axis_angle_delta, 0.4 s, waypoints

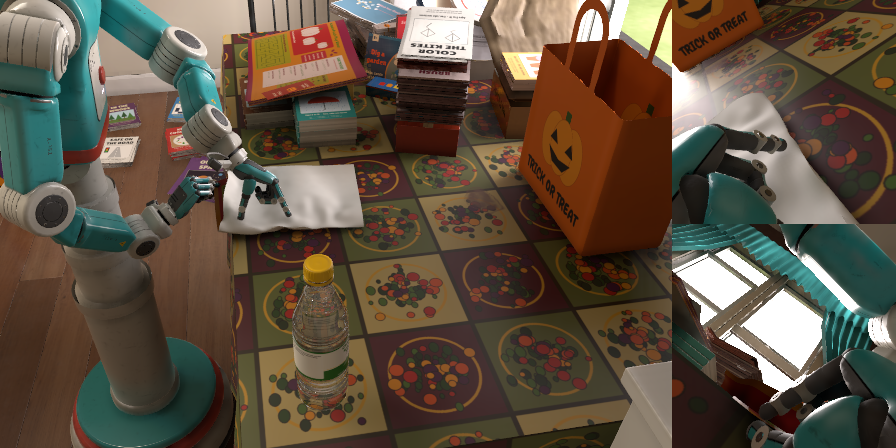R 249 -55 785, 87 42 -27, 27 6 96, 1, tips 11 20 81, 11 33 82, 4 29 46, -7 27 40, -14 26 36. L 333 -198 820, -1 -48 -88, -100 3 -1, 44, tips 9 8 81, 14 -68 83, 4 -23 48, -6 -23 42, -13 -23 39. Camera 326 -1000 1432, 12 77 -63, 99 -16 -1

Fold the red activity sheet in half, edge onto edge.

right position: 0.0 0.0 1.3; rotation: 0.34 -0.94 0.01 0.3; gripper: 0.7; thumb: -0.1 -0.1 0.1; index: -0.1 1.0 0.0; middle: 0.0 0.0 0.3; ring: 0.0 0.0 0.2; little: 0.0 -0.1 0.2
left position: -0.1 0.0 0.0; gripper: 4.4; thumb: 0.0 0.0 0.1; index: 0.0 -0.1 0.0; middle: 0.0 0.0 0.1; ring: 0.0 0.1 0.1; little: 0.1 0.0 0.0
